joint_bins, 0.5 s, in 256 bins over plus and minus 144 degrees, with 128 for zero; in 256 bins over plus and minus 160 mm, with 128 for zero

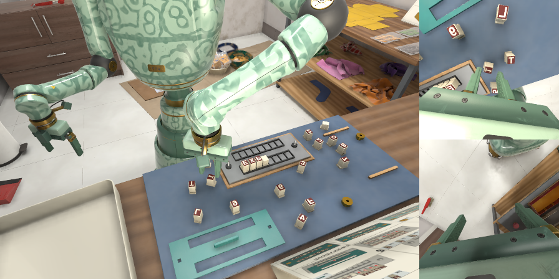R joints 6 -1 12 101 134 127 123, 366 -303 2, 0 0 -100, 0 100 0, 110. L joints 79 45 -109 101 -130 75 37, 421 231 71, 0 0 -100, -9 -100 0, 33. Torso joints 374. Base. Camera 829 348 585, -70 -19 -69, -22 97 -5

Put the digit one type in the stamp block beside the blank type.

128 128 128 128 128 128 128 255 125 126 128 124 127 125 128 77 128 128 128 128
